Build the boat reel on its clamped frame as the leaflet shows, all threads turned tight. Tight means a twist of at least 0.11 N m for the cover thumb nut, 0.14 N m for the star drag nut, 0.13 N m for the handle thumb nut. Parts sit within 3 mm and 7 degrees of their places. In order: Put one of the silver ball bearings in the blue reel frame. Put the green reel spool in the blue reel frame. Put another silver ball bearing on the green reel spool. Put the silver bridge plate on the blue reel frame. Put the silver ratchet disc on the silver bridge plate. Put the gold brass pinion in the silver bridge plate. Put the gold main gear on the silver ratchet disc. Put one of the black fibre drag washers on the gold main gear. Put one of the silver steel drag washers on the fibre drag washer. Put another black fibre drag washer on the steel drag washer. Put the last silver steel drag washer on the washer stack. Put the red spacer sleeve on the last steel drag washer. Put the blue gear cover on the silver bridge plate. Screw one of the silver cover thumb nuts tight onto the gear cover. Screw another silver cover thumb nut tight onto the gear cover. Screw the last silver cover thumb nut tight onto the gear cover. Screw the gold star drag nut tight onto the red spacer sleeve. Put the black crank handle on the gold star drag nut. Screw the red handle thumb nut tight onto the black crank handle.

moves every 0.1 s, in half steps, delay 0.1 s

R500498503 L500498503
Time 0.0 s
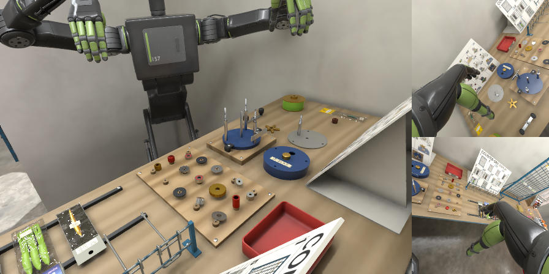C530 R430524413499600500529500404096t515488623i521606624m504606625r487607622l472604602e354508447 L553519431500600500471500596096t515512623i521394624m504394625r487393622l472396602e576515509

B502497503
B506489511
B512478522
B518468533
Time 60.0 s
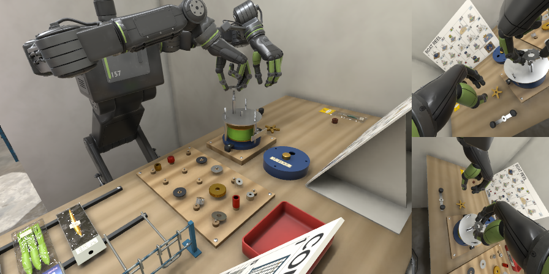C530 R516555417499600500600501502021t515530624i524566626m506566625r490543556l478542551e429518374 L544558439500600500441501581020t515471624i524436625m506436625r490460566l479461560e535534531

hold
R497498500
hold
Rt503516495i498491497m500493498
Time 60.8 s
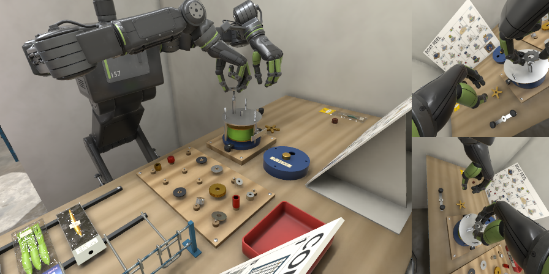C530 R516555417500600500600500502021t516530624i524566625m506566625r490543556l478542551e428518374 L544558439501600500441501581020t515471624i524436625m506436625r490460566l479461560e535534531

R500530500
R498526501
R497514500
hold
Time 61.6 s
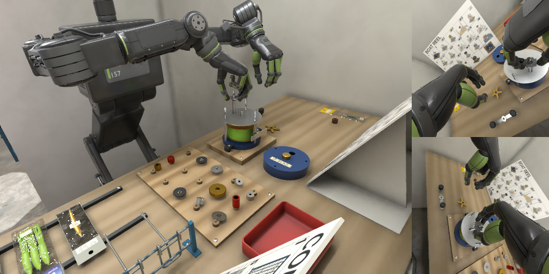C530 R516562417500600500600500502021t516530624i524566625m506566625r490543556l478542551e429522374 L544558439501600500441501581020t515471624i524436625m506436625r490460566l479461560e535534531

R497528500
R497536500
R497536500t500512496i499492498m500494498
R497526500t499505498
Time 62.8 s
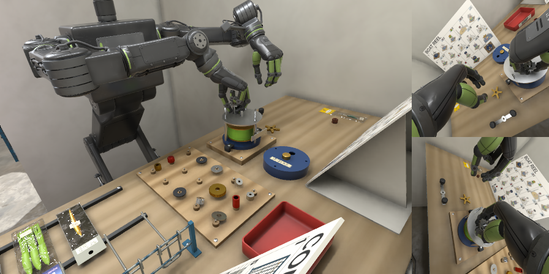C530 R516573417500600500600500502006t515538623i523558624m506559624r490542557l478541552e428527373 L544558439500600500441501581020t515471624i524436625m506436625r490460566l479461560e535534531

Rt500497500i499503500m500504500
Rt500495500i499505500m500506500
Rt500489501i500510501m500509501r500500503l500500502
Rt501490501i501508501m500507501r500498506l501498505
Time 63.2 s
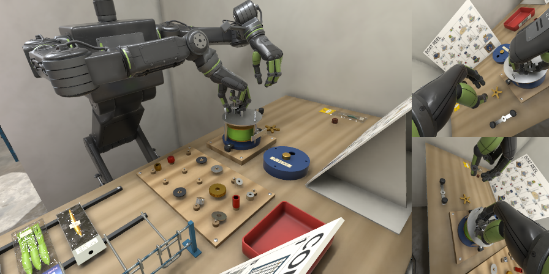C530 R516573417500600500600500502014t514534623i522562624m506563624r490543556l478542551e428527373 L544558439501600500441501581020t515471624i524436625m506436625r490460566l479461560e535534531

Rt501492501i501506501m500505501r500496505l501497506
Rr500498505l500499503
Rr500501503l500500502
R497494500t500499500i500501500m500501500r500501503l500500502
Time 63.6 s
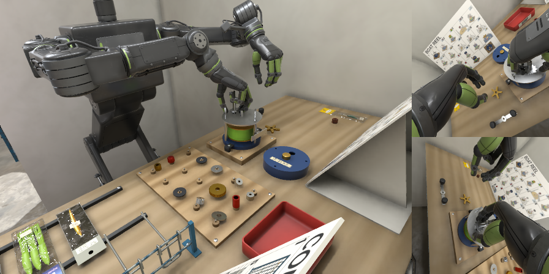C530 R516572417500600500600500502030t515524624i523569625m506570625r490540563l478540556e428527373 L544558439501600500441501581020t515471624i524436625m506436625r490460566l479461560e535534531

R497476500r500500502
R498454501
R497430502t500499500r500499501l501500501
R497418502
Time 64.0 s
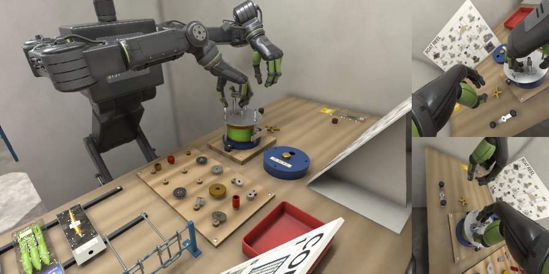C530 R516566417500600500600500502032t515524624i523570625m506570625r490541565l478540558e429524374 L544558439500600500441501581020t515471624i524436625m506436625r490460566l479461560e535534531

R497426500r500500501
R497446500
R497470500
hold
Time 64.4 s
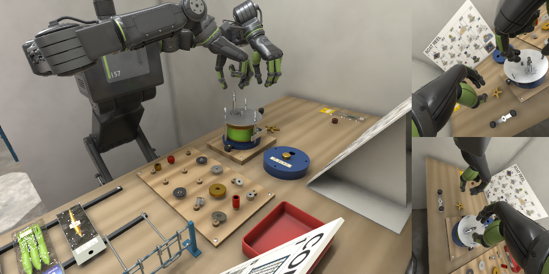C530 R516552417500600500600500502032t515523624i523570625m506570625r490540566l479540559e429516375 L544558439501600500441501581020t515471624i524436625m506436625r490460566l479461560e535534531

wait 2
Rt500499501i500502501m500499500
Rt500492502i499511502m499492496
Rt500479502i496522502m499481479
Rt500472499i494527499m500475460
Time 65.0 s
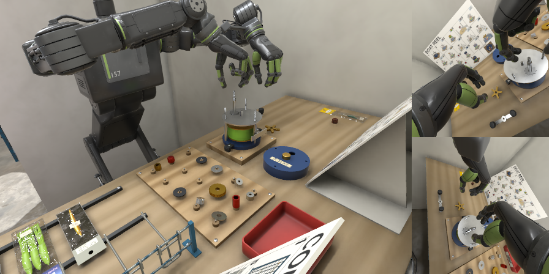C530 R516552417500600500600500502038t515518626i523578627m506565622r490540566l479540559e429516375 L544558439500600500441501581020t515471624i524436625m506436625r490460566l479461560e535534531

Rt500474497i494523496m501484459
Rt500484497i495513496m501495476
Rt500492498m501498491
Rm500499495
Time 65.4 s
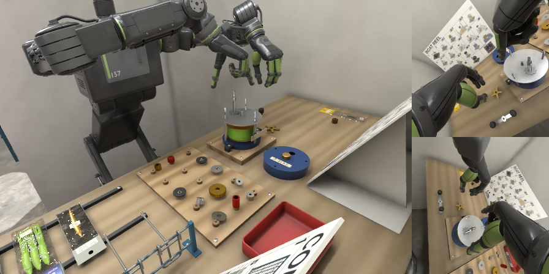C530 R516552417500600500600500502070t515489623i516603625m506544579r490540566l479540559e429516375 L544558439501600500441501581020t515471624i524436625m506436625r490460566l479461560e535534531

hold
R486498495500502500500t500512502i500488501 L497498500500504500500
R470498482500504500500 L497498500500510500500
R448496469500504500500t500513501i500489499 L497496500500518500500
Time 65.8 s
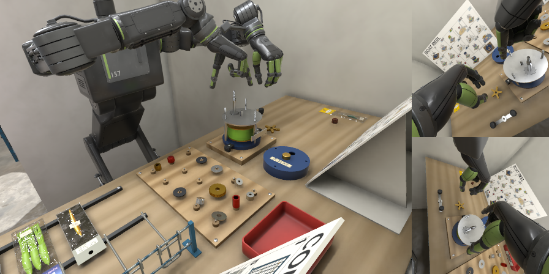C530 R515552416500600500600500501060t515494625i515596626m506543575r490540566l479540559e428516374 L544558439500600500443500582020t515471624i524436625m506436625r490460566l479461560e535534531

R429496457500506500500t500509496i500491489 L496496501500526500500
R418498451500508500500t500508492i501489483 L496498501500530500500
R416500450500508500500t500510485i501490485 L496498501500530500500
R416508450501508502500t501509485i501490492 L498498501500526500500
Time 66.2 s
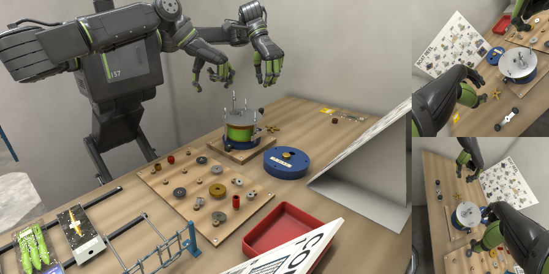C530 R500552407501600500600499496039t515508619i516580612m506543574r490540566l479540559e415516366 L543558439500600500460500592020t515471624i524436625m506436625r490460566l479461560e535534533

R418520451501510502500t501511490i501490498 L498498501500518500500
R419532453500510503500t501511496i500497499 L498498501501512502500
R424544454500510503500t500503499i501498499m500500499r500500499
R432556458500510500500t500502499i500498500m500501500r499500500 L497498500
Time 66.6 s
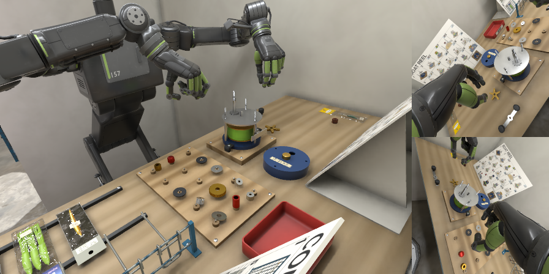C530 R482557396500600500599500489021t516521607i517571608m506543574r490540566l479540559e397520358 L544558439500600500472500596020t515471624i524436625m506436625r490460566l479461560e534534534

R439568463500508500500t500501499r499500500
R444574467501508502500t500503499r500500501
R448578469501508502500t500501500i500499500
R450576472500508500500t501504499i501495498m500499498r500500498l500500499
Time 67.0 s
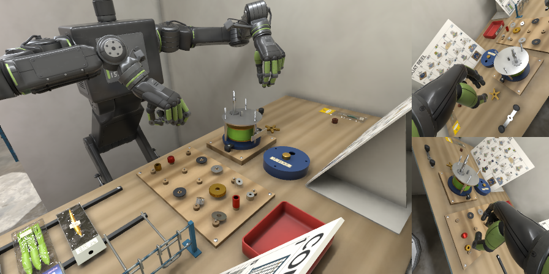C530 R470573388500600500598500482019t516523606i517569608m506544574r490540566l479540559e381528355 L543558439500600500472500596020t515471624i524436625m506436625r490460566l479461560e534534534

R451574474500508500500t500501500i500498499m500499500r500500499l500499500
R461562477500508500500t501505499i501495498m500500498r500500498l500500499e452526505
R470546482t500500501i499502501m500500501r500500501l500500501e466512505
R481526491 Le500494503
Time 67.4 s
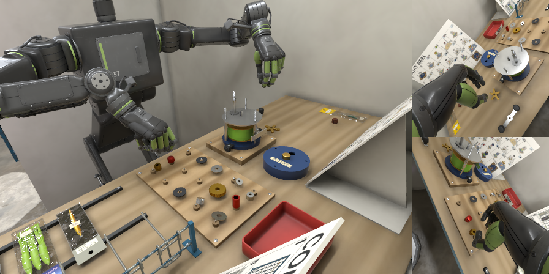C530 R460588383500600500597500477013t517527606i518565606m506543573r490540565l478539559e368536356 L543558439500600500472500596020t515471624i524436625m506436625r490460566l479461560e534534534

R490510497500502500500i499503501
R497500500
hold
hold
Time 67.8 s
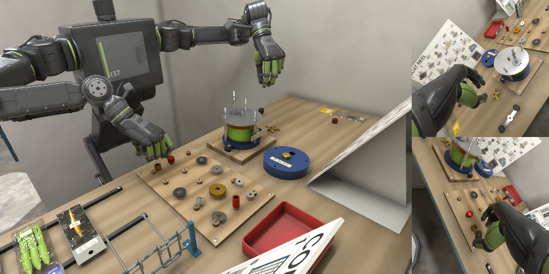C530 R459590382500600500597501476015t517525607i517568607m506543574r490540566l478539560e366536356 L543558439499600500472500596020t515471624i524436625m506436625r490460566l479461560e534533534

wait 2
R500512497499498498500
R502528496
R500534497
R499532498
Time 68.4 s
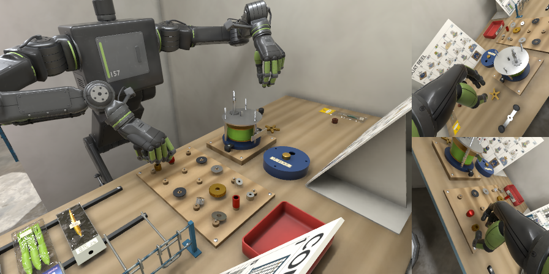C530 R459594381500600500597500477015t517525607i517568607m506543574r490540566l478539560e366538357 L543558439500600500472500596020t515471624i524436625m506436625r490460566l479461560e534533534

R498526501
R497516502
R498508501
hold
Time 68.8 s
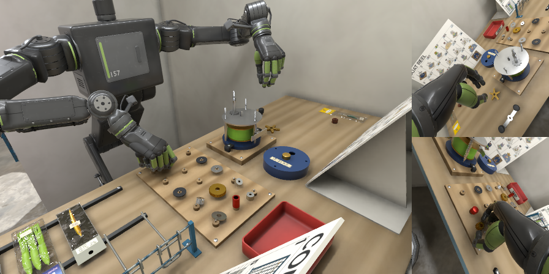C530 R459599381500600500597500477015t517525607i517568607m506543574r490540566l478539560e366541357 L543558439500600500472500596020t515471624i524436625m506436625r490460566l479461560e534533534

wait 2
Rt501505500i501495500
hold
Ri501495500
Ri500495500
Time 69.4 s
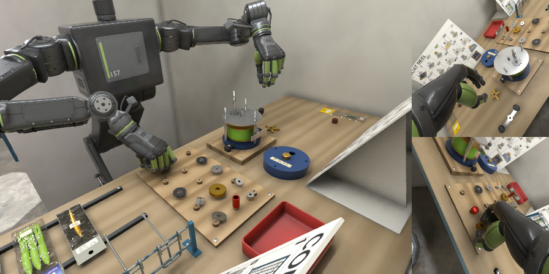C530 R460600381500600500597500477010t517529607i518565608m506543574r490540566l478539560e366541357 L543558439500600500472500596020t515471624i524436625m506436625r490460566l479461560e534533534

Rt500501499i500495500
Rt500502500i500498500
Rt500500499i500499499
Rt500503498i501497498m500500497r500500497l501500498
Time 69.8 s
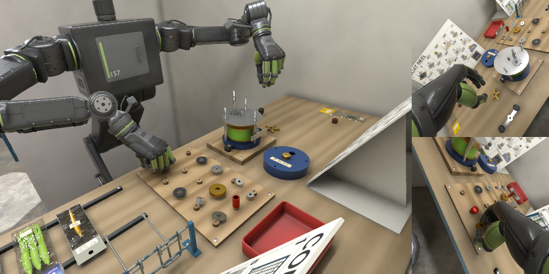C530 R460600381500600500597500477007t518530607i518561608m506543574r490540566l478539560e366541357 L543558439500600500472500596020t515471624i524436625m506436625r490460566l479461560e534533534

R497494500
R498486501t501504498i501495498m500500497r500500497l501500497
R498480501t500503499m500500497r500500497
R498480501m500500497l501500498
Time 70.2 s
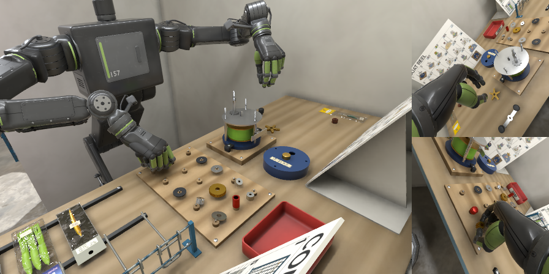C530 R460599381500600500597500476006t518532606i518561607m506543571r490540563l479539557e366541357 L543558439500600500472500596020t515471624i524436625m506436625r490460566l479461560e534533534

R497480500i501495498m500500497r500500497l501500498
R497480500m500500497l500500498
R498484501m500500497r500501497l500500498
R498492501
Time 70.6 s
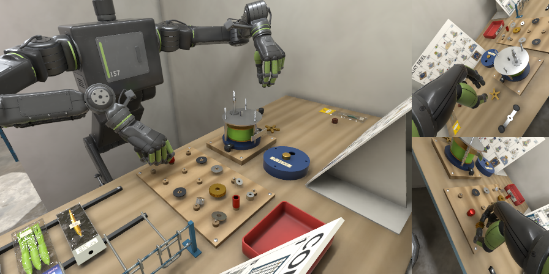C530 R460595381500600500597500477005t518532606i519561608m506543567r490540560l479540555e366539357 L543558439500600500472500596020t515471624i524436625m506436625r490460566l479461560e534533534

R498496501m500500497r500501498l500501498
hold
Ri500494498m500501498r500501498l500501498
R504488502
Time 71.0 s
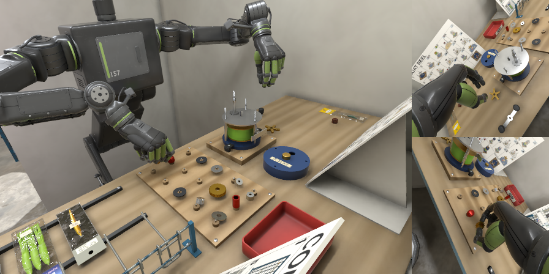C530 R460594381500600500597500477005t518532606i519561608m506543564r490541558l479540552e366538357 L543558439500600500472500596020t515471624i524436625m506436625r490460566l479461560e534533534

R513470508
R528450514500498500500m500501500r499501499l500501499
R538434522500496500500
R545422524498494501500
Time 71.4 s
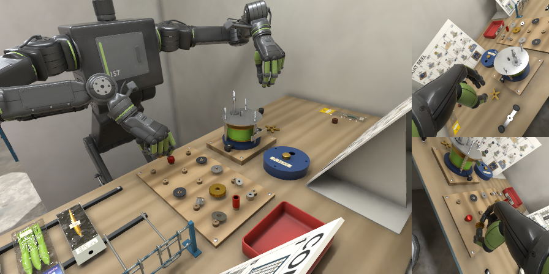C530 R463588383500600500597500477006t518532606i518560608m506545563r490542556l478541551e370536356 L543558439500600500472500596020t515471624i524436625m506436625r490460566l479461560e534533534

R548414525498494501500
R548416525500494500500
R549418526
R556422529500496500500
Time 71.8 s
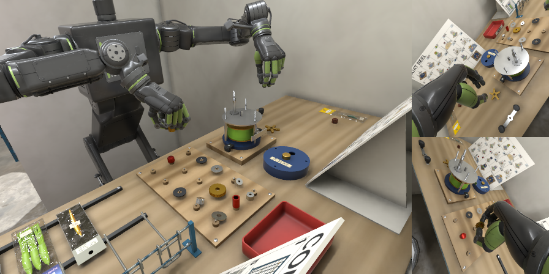C530 R473571388500600499598500481006t518532606i518560608m506545563r490542556l478542551e383528355 L544558439500600500472500596020t515471624i524436625m506436625r490460566l479461560e534533534

R564430533499494498500
R569444537499494498500
R575456539500494500500
R582472542500494500500
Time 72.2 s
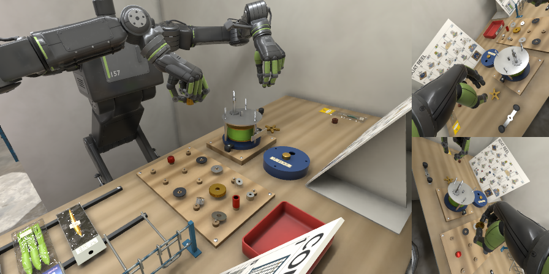C530 R488556395500600499599500485006t518532606i518560608m506545563r490542556l478542551e399519359 L544558439500600500472500596020t515471624i524436625m506436625r490460566l479461560e534533534

R585490542500494497500
R582510542500496497500
R578530540499496498500
R569548534499494498500
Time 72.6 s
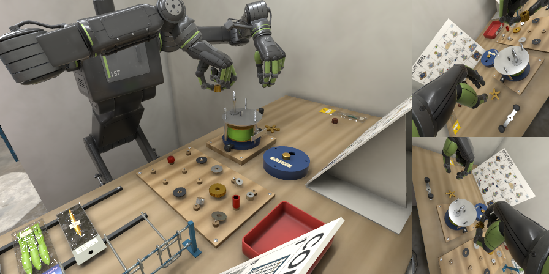C530 R506554404500600500599500489006t518532606i518560608m506545563r490542556l478542551e418517367 L544558439500600500472500596020t515471624i524436625m506436625r490460566l479461560e534533534

R554562527
R539562519500496497500
R524550512
R512530506
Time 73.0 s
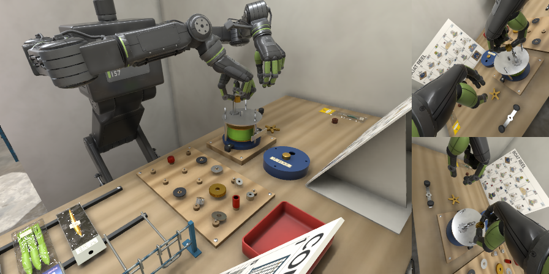C530 R520566410499600500600500493006t518532606i518560608m506545563r490542556l478542551e429523374 L544558439499600500472500596020t515471624i524436625m506436625r490460566l479461560e534533534

R502510503
hold
hold
hold
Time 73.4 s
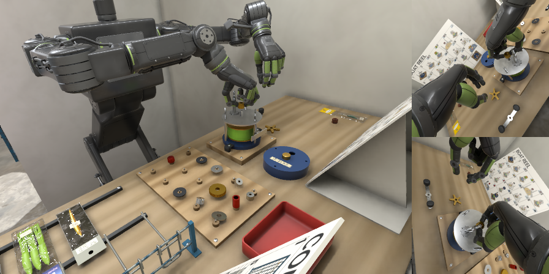C530 R522570411500600500600500493006t518532606i518560608m506545563r490542556l478542551e430526375 L543558439500600500472500596020t515471624i524436625m506436625r490460566l479461560e534533534

hold
R498498497
R499498496
R499500496
R499502498
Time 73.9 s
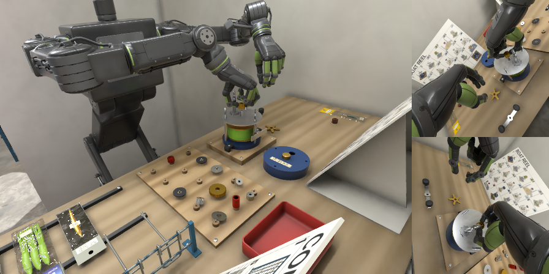C530 R522570410500600500600500493006t518532606i518560608m506545563r490542556l478542551e430526375 L544558439500600500472500596020t515471624i524436625m506436625r490460566l479461560e534533534

R497510500
R497516502
R497512502
hold
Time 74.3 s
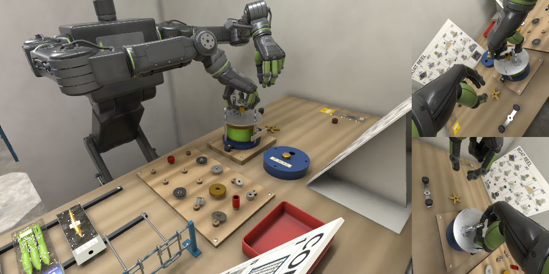C530 R522573410500600500600500493006t518532606i518560608m506545563r490542556l478542551e430527375 L544558439499600500472500596020t515471624i524436625m506436625r490460566l479461560e534533534

hold
hold
R497504500
R497510500
R497512500
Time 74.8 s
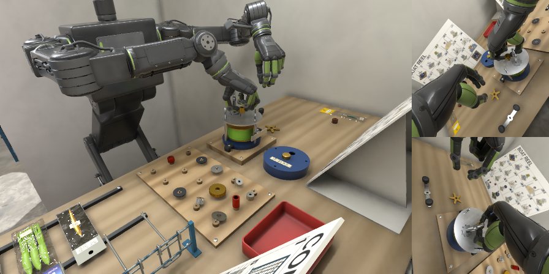C530 R522574410500600500600500493006t518532606i518560608m506545563r490542556l478542551e430528375 L544558439500600500472500596020t515471624i524436625m506436625r490460566l479461560e534533534

R497510500t500502499i501494496r500501500
hold
R497500500
hold
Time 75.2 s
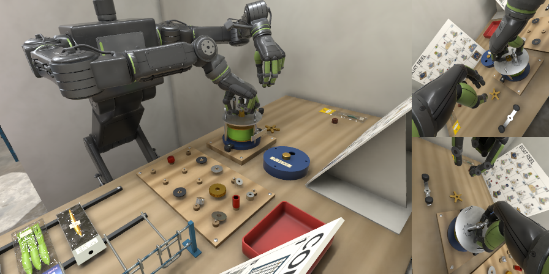C530 R522576410500600500600500493006t518532607i518560607m506545563r490543556l478542551e430529375 L544558439500600500472500596020t515471624i524436625m506436625r490460566l479461560e534533534

hold
Rt500501500i500497499
Rt500501500i500499500
Rt500498500i500502500
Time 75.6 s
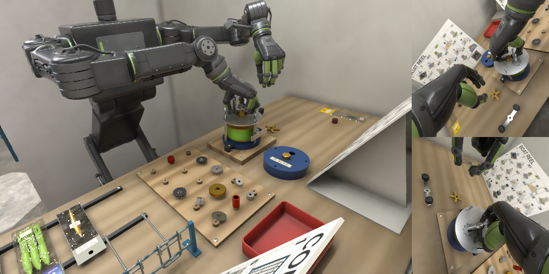C530 R522576410500600500600500493006t518532607i518560607m506545563r490543556l478542550e430529375 L544558439500600500472500596020t515471624i524436625m506436625r490460566l479461560e534533534

Rt500496500i500504500
Rt500495501i500504500
Rt500497500i500504500m500500501
Rt500499499m500499505r500499502l500499501
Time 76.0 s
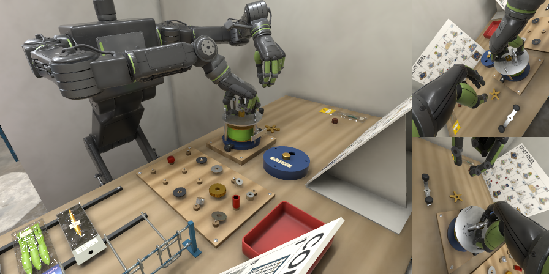C530 R522576410500600500600500493012t518528607i518564608m506545563r490543556l478542550e430529375 L544558439500600500472500596020t515471624i524436625m506436625r490460566l479461560e534533534

Ri499502500m500498507r500498506l501498505
R497488500m500499508r500499504l500498504
R497468500m500500506r500497504l501499506
R497446500r500499505
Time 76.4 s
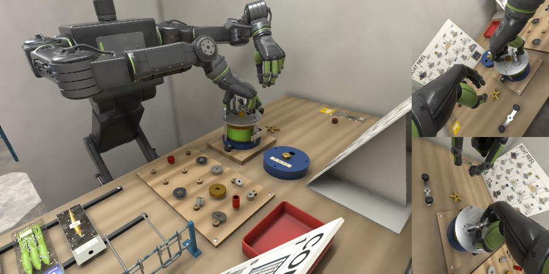C530 R522575410500600500600500493013t518527606i517567608m506543570r490541560l478540554e430529375 L544558439499600500472500596020t515471624i524436625m506436625r490460566l479461560e534533534

R497428502m500500502l501500504
R497428502r500501503
R496442501
R497462500r500500501
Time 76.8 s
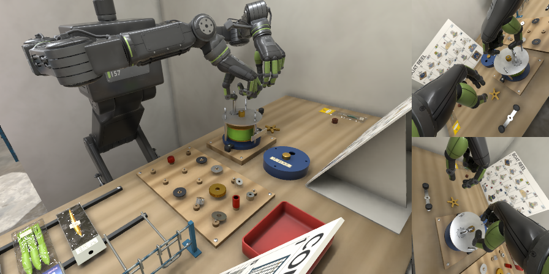C530 R522562410501600500600499493014t518527606i517567608m506543574r490540565l479539559e430521375 L543558439500600500472500596020t515471624i524436625m506436625r490460566l479461560e534533534

hold
hold
hold
hold
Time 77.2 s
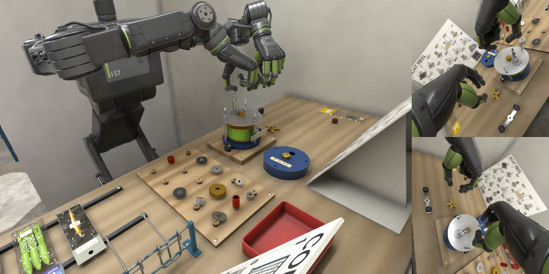C530 R522558410500600500600500493014t518527606i517567608m506543574r490540566l479539559e431519376 L544558439499600500472500596020t515471624i524436625m506436625r490460566l479461560e534533534

R489510481500502500500t499494500i499506500
R481522457500504500500t498487503i498512501
R472536434500508500500t498489502
R467544420500510500500
R464550413500512500500
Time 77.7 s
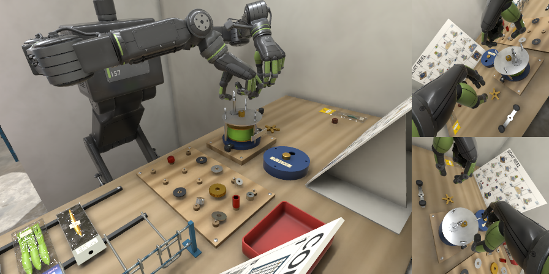C530 R519562402500600500599500490030t516516608i516577609m506543574r490540566l479539559e426522371 L544558439499600500472500596020t515471624i524436625m506436625r490460566l479461560e534533534

R464550413500512500500
R465550414500512500500
R464550413500512500500
R464550413500512500500
